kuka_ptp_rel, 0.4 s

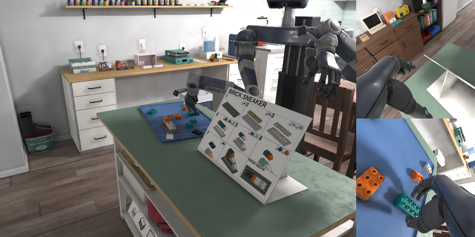R joints -45 52 77 94 -93 -99 54, 364 -325 37, -28 9 -96, -32 -95 0, 39, tips 14 19 124, 23 73 125, 6 74 125, -10 41 66, -22 39 59. L joints 76 87 -49 117 62 -108 86, 441 369 315, 33 -17 -93, -56 -83 -5, 96, tips 15 12 123, 21 -106 124, 4 -106 125, -13 -107 122, -28 -104 102. Torso joints 530. Base. Camera 1365 814 569, -58 -73 -36, -78 62 -1

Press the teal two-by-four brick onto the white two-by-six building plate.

R: PTP_REL {A1 -0.37, A2 -1.15, A3 0.96, A4 -0.83, A5 1.31, A6 0.62, A7 1.40}
